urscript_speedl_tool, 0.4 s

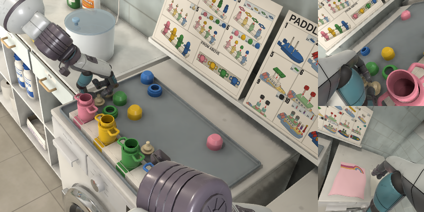R 160 608 327, 0 100 0, 97 -1 26, 119, tips 21 -14 152, 30 130 154, 6 130 154. L -142 875 1028, 1 100 1, -91 1 -42, 6, tips 24 -38 133, 27 -74 136, 9 -54 93. Camera 912, 4 66 75, 100 -6 0

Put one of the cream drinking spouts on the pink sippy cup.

speedl(in_tool([0.000, 0.000, 0.000, 0.00, 0.00, 0.00]), a=5) # right
rq_move(0) # right
set_thumb([0.000, 0.000, 0.000]) # right
set_index([0.000, 0.000, 0.000]) # right
set_middle([0.000, 0.000, 0.000]) # right
speedl(in_tool([0.000, 0.001, 0.009, 0.00, 0.00, 0.00]), a=5) # left
rq_move(255) # left
set_thumb([0.000, -0.011, 0.000]) # left
set_index([0.003, 0.017, 0.000]) # left
set_middle([0.000, 0.000, 0.000]) # left
